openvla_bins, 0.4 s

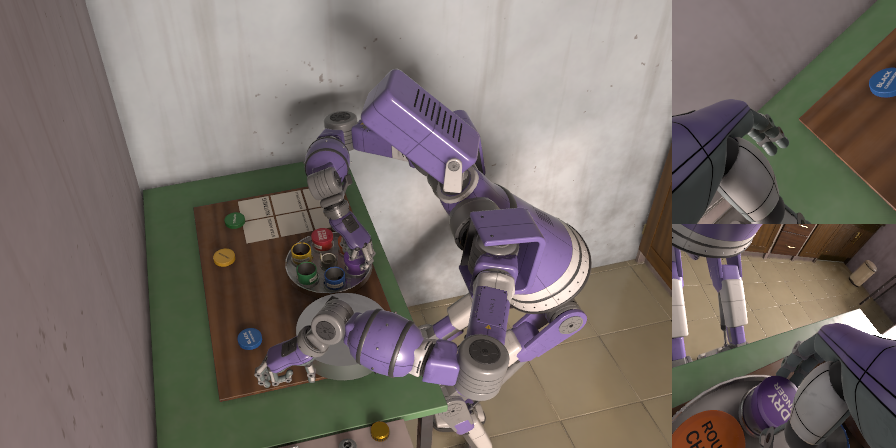R 50 83 1902, -4 69 72, 71 52 -46, 52, tips 15 13 124, 24 80 125, 6 80 125, -10 42 56. L -100 328 1563, 5 74 67, 100 -4 -3, 79, tips 15 1 125, 24 -93 126, 6 -94 126, -10 -40 66. Base. Camera 1396, -5 -75 -67

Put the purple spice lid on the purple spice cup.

128 130 129 114 138 118 99 128 128 128 128 128 128 128 128 128 128 128 128 128 128 128 128 128 128 210 128 128 128 128 128 128 128 128 128 128 128 128 128 128 128
